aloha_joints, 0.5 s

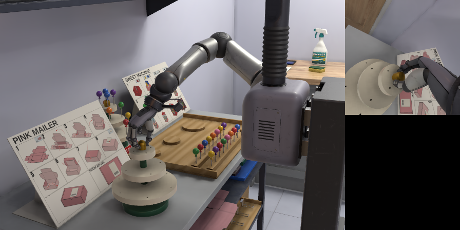R joints 122 28 67 117 88 41 -139, 422 89 210, 0 -1 -100, 60 80 0, 18, tips 12 24 104, 20 54 105, 5 55 105, -8 34 54. Torso joints 826. Base. Camera -162 1025 676, 43 -84 -32, -90 -44 -3
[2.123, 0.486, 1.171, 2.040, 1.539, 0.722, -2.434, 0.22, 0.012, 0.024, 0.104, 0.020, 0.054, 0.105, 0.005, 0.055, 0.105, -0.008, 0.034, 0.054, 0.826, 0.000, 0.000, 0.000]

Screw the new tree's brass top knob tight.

[2.257, 0.145, 1.155, 1.986, 1.462, 1.271, -1.175, 0.03, 0.015, 0.052, 0.093, 0.018, 0.040, 0.100, 0.004, 0.043, 0.099, -0.008, 0.034, 0.050, 0.826, 0.000, 0.000, 0.000]
